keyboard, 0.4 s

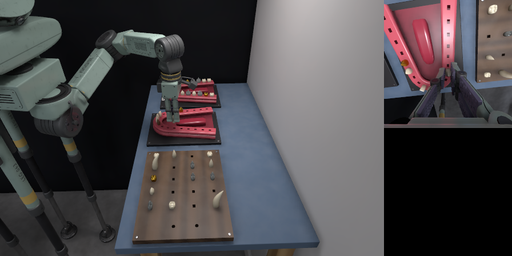R -72 500 751, 0 100 0, -11 0 -99, 11. Camera 584, -1 59 80, 100 1 0

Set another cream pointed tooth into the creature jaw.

> f22 x11
